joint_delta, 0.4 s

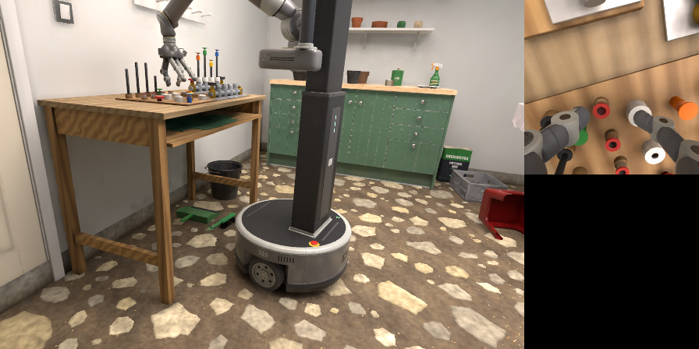R joints -53 57 -50 88 27 75 154, 617 212 922, -8 0 -100, -99 9 8, 52, tips 0 -38 176, 30 124 158, 0 37 179, -30 120 161. Torso joints 802. Base. Camera -606 1357 999, 48 -81 -32, -85 -52 5

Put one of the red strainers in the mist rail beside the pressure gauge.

R510519507471509501507501t500499500i500500500m500501500r500504496 B500500500
